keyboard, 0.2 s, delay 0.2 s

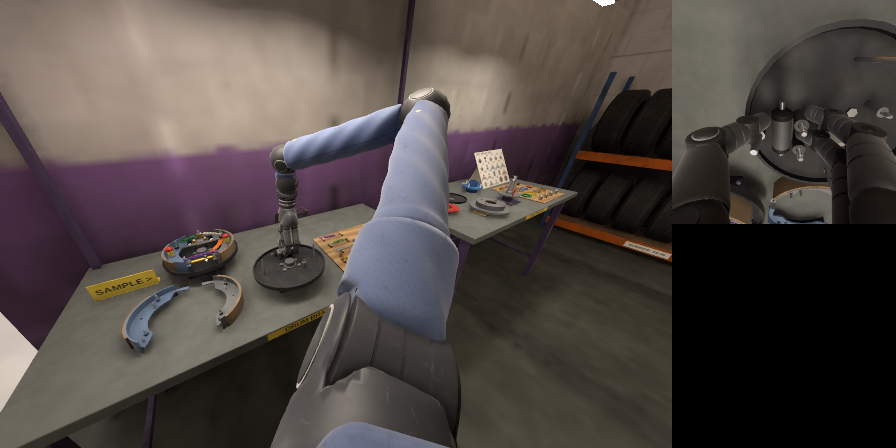R -196 496 758, -8 99 -5, 48 -1 -88, 39, tips 0 -30 176, 15 36 177, -15 27 178. Base. Head -76 27. Camera 576, 0 46 89, 100 0 0

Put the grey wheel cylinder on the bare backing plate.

> r25 thumb 0 -2 0 middle 0 4 1
